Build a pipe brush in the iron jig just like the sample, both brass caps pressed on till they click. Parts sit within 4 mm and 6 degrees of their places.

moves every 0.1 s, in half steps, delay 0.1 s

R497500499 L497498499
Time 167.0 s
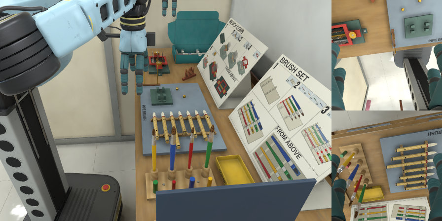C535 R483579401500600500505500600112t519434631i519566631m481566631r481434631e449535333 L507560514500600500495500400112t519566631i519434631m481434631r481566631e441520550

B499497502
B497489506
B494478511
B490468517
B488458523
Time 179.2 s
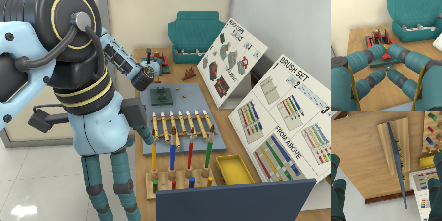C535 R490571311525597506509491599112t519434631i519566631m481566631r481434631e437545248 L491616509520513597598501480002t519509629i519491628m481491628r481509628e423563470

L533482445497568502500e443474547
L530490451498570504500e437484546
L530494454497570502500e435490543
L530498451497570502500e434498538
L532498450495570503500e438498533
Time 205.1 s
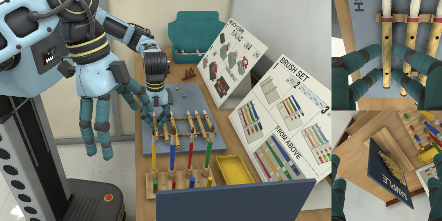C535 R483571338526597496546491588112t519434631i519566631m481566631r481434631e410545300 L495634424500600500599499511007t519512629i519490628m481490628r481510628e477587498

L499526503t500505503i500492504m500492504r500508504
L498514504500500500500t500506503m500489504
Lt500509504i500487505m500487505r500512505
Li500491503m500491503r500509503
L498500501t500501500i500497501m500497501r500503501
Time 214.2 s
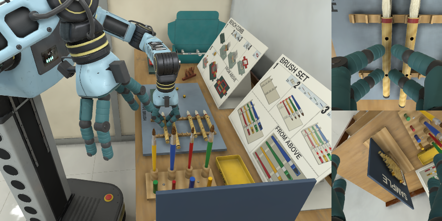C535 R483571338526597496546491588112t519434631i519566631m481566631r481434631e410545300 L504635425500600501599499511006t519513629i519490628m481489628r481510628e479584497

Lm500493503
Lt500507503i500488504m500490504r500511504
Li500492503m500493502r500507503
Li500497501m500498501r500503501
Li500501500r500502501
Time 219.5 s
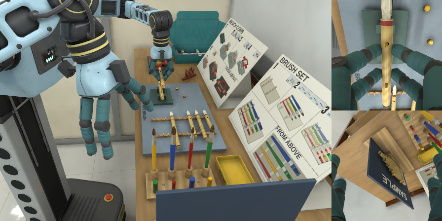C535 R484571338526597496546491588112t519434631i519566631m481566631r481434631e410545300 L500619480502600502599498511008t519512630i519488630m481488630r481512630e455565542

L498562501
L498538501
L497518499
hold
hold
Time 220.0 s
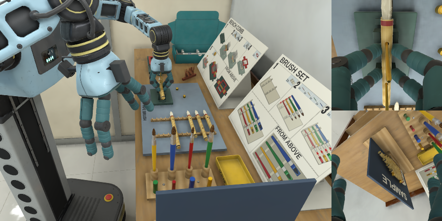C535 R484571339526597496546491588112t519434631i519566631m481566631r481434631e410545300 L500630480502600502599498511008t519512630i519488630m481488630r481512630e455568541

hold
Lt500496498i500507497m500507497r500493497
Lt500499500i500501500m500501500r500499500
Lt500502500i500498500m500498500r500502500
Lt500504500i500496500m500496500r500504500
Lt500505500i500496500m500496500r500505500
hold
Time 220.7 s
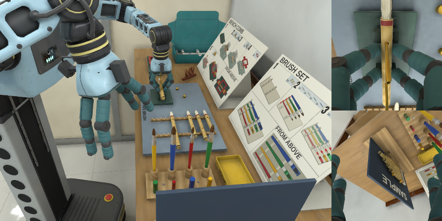C535 R484571338526597496546491588112t519434631i519566631m481566631r481434631e410545300 L500630479502600502599498511013t519514630i519485631m481485630r481514631e455568541

Lt500503500i500497500m500497500r500503500
Lr500502500
L497492499t500502500i500498500m500498500
L497476499r500501500
L501462483
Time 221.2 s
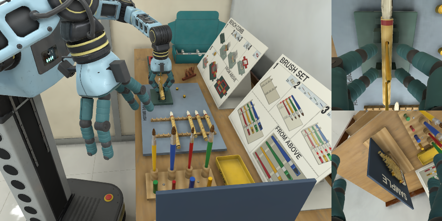C535 R484571338526597496546491588112t519434631i519566631m481566631r481434631e410545300 L500629479502600501599498511022t519519630i519481631m481481630r481519631e455568541

L503458450
L509464415e564514448
L511474390
L516488379
L521500376
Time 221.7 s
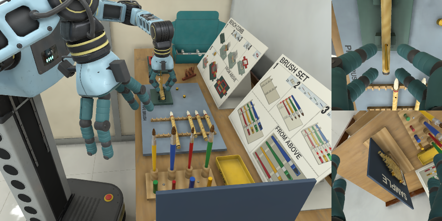C535 R484571339526597496546491588112t519434631i519566631m481566631r481434631e410545300 L501623465502600502599498511023t519520630i519481631m481481631r481519631e463570534

L526510375
L531516379497500499500
L533524383497500502500
L535530386
L532534400
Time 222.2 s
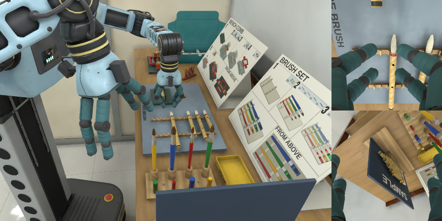C535 R484571338526597496546491588112t519434631i519566631m481566631r481434631e410545300 L507625440501600501599499511023t519520630i519481631m481481631r481519631e477575512

L525534421
L517528450
L508518476
hold
hold
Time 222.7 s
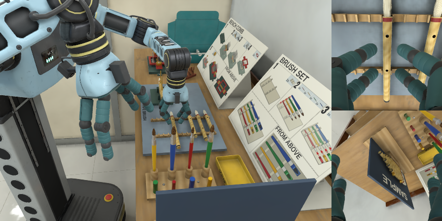C535 R484571338526597496546491588112t519434631i519566631m481566631r481434631e410545300 L512631426500600501599500511023t519520630i519480631m481481631r481519631e482578496

hold
L499500503
hold
hold
hold
L499500503
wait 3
L497512502t500499500i500504499m500503499r500496499
L497526502t500488496i500520493m500519493r500481493
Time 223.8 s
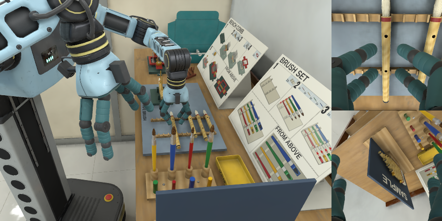C535 R484571338526597496546491588112t519434631i519566631m481566631r481434631e410545300 L512632426501600501599499511023t519520630i519480631m481481631r481519631e481578496

L497538502498500501500t500496499i500507498m500507498r500493498
L498538501t500486494i500521490m500521490r500479490
L499528503t500500501i500500501m500500501r500500501
Lt500505504i500489505m500490505r500510505
Lt500509505i500487506r500512506
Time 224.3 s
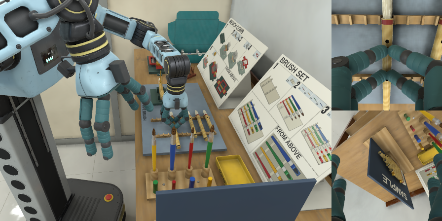C535 R483571338526596496546491588112t519434631i519566631m481566631r481434631e410545300 L512637426500600500599500511000t519509627i519494626m481494626r481507627e481580496

Lt500506503i500486505m500490504r500513505
Lt500502500m500494502r500508502
Li500499500m500498501r500501500
Lt500499499i500503499m500501500r500498499
Lr500497499
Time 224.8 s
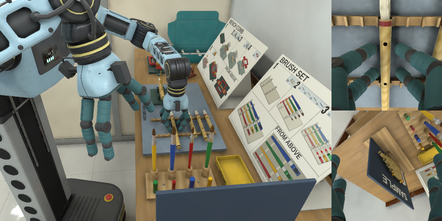C535 R484571338526597496546491588112t519434631i519566631m481566631r481434631e410545300 L512639426500600500599500511021t519517631i519480632m481482632r481520632e480581496

L497498502
L497498502
Lr500499500
hold
hold
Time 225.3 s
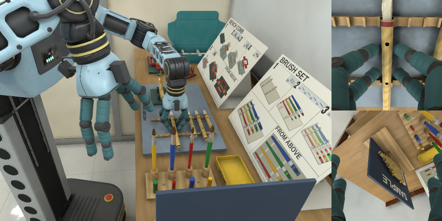C535 R484571338526597496546491588112t519434631i519566631m481566631r481434631e410545300 L512639426500600500599500511017t519517631i519483631m481483632r481517631e480581496

L498498501
hold
Lt500498499i500505498m500506498r500495498
Lt500488495i500520491m500520491r500480491
Lt500496499i500507498m500508498r500493498
Lt500488495i500519491m500520490r500480490
Lt500479489i500531481m500533479r500467479
Lt500477487i500533477m500535475r500464475
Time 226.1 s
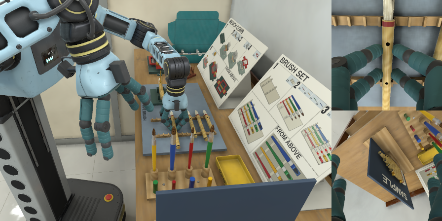C535 R484571338526597496546491588112t519434631i519566631m481566631r481434631e410545300 L512638426500600500599500511008t519513630i519489629m481488630r481513630e480581496

L497488502t500479488i500531479m500533477r500466477
L498470504t500480489i500530480m500532478r500468478
L497446517t500481490i500530481m500532479r500468479
L491424542
L487412568
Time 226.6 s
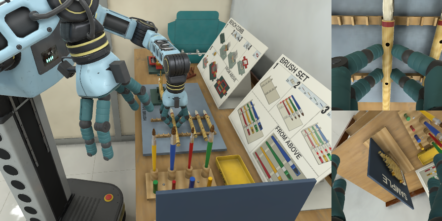C535 R484571338526597496546491588112t519434631i519566631m481566631r481434631e410545300 L512635427500600500599500511006t519512629i519489629m481489630r481512629e481580497

L481412591e487460585
L480416604
L477418611
L478422615
L477428618
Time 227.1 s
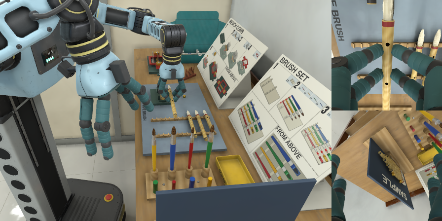C535 R484571338526597496546491588112t519434631i519566631m481566631r481434631e410545300 L508617444501600499599499511006t519512629i519489629m481489630r481512629e478572514

L477442621
L475462626
L477480618
L479492600500500500500
L485498568
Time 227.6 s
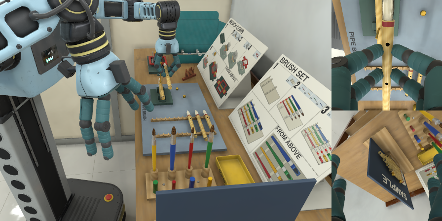C535 R484571338526597496546491588112t519434631i519566631m481566631r481434631e410545300 L504606469501600499599499511006t519512629i519489629m481489630r481512629e465565534

L491506537
L495510515
L499510503
L500506500
L498504501
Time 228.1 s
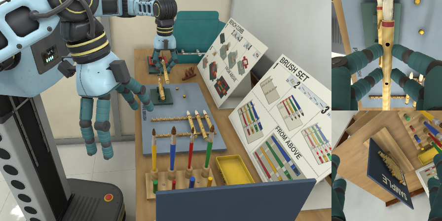C535 R484571338526597496546491588112t519434631i519566631m481566631r481434631e410545300 L503607478501600499599499511006t519512629i519489629m481489630r481512629e458564540

hold
hold
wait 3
L499500498
hold
hold
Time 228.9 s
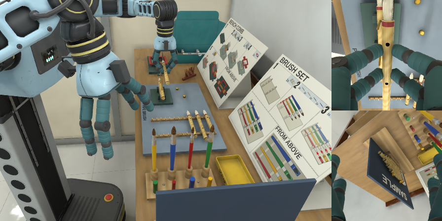C535 R484571338526597496546491588112t519434631i519566631m481566631r481434631e410545300 L503608478501600499599499511006t519512629i519489629m481489630r481512629e458564540

L500500500
hold
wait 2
L487502506501498504500
L479506512500498507500
L477510515500498507500
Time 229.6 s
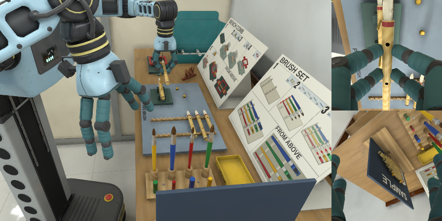C535 R484571338526597496546491588112t519434631i519566631m481566631r481434631e410545300 L502608478500600499599500511006t519512629i519489629m481489630r481512629e458564540

L480512513
L487512509
L492514503
L496518501t500482491
L498520501
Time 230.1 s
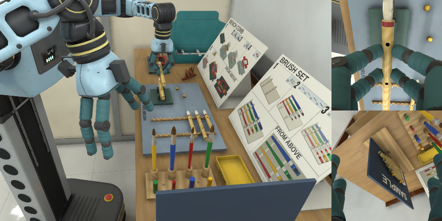C535 R484571339526597496546491588112t519434631i519566631m481566631r481434631e410545300 L499611480497600499599503512006t519512629i519489629m481489630r481512629e456564541

L498514501
hold
hold
hold
L498512501
L498528501
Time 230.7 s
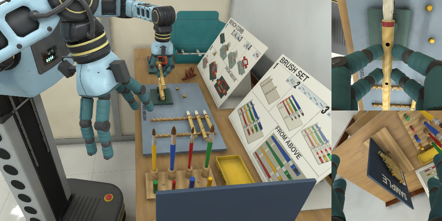C535 R484571338526597496546491588112t519434631i519566631m481566631r481434631e410545300 L499613480497600499599503512006t519512629i519489629m481489630r481512629e455564542

L498548501
L497560499
L498560501
L498550501
L498530501
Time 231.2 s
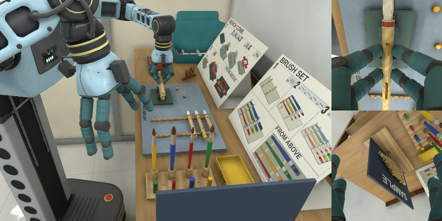C535 R484571338526597496546491588112t519434631i519566631m481566631r481434631e410545300 L499623480497600500599503512006t519512629i519490629m481489630r481512629e455567541

hold
hold
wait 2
Lt500491496i500516492m500518491r500483491
Lt500499500i500499500m500499500r500499500
Lt500502500i500498500m500498500r500502500
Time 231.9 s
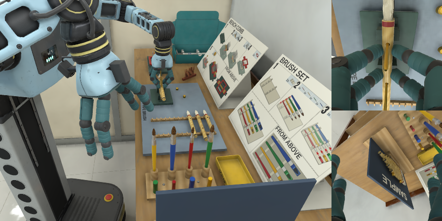C535 R484571338526597496546491588112t519434631i519566631m481566631r481434631e410545300 L499627480497600499599503512007t519512629i519489629m481489630r481512630e455568541

Lt500503500i500497500m500497500r500503500
hold
hold
L497500499i500497500m500496500r500502500
Lt500502501i500496501m500496501r500503501
